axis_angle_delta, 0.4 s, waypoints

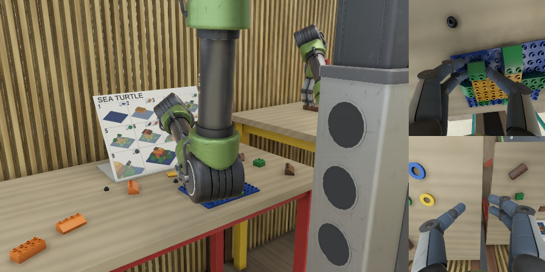R 513 -379 221, -1 0 -100, -30 95 0, 41, tips 0 -30 145, 12 29 147, -12 29 147. L 441 122 30, 1 0 -100, -7 -100 0, 30, tips 0 23 144, 12 -30 147, -12 -20 148. Base. Camera -451 475 438, 88 -38 -27, -40 -92 -1

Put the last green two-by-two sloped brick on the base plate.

right position: 0.0 0.0 0.0; gripper: 4.2; thumb: 0.0 0.0 0.0; index: 0.0 0.0 0.0; middle: 0.0 0.0 0.0
left position: 0.0 -0.2 0.2; rotation: 0.94 0.26 0.24 4.7; gripper: 1.6; thumb: 0.0 -0.8 -0.1; index: 0.0 -0.1 0.0; middle: 0.0 1.5 -0.6
base: 0.0 0.0 0.0
